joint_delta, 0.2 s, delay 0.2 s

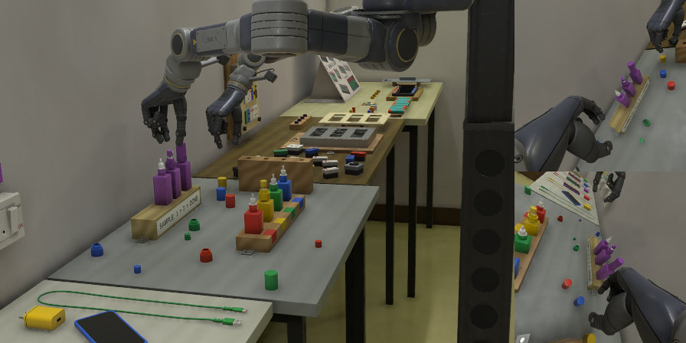R joints 44 87 -103 82 110 -44 -35, 544 -131 152, 0 1 -100, 48 88 1, 23, tips 15 20 124, 15 73 125, 6 43 74, -10 40 66, -21 39 60. L joints 59 100 -97 95 94 -46 8, 543 219 241, 0 0 -100, -88 48 0, 39, tips 15 -20 125, 24 -74 125, 6 -74 125, -10 -40 66, -22 -39 60. Torso joints 598. Base. Camera -116 1641 576, 30 -92 -26, -95 -30 -4

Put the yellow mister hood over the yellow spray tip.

R496414528327536443323501t500500500i500500500m500500500r500500500l500500500 L500501501500501499499499t500500500i500500500m500501500r500500500l500500499 B500500500
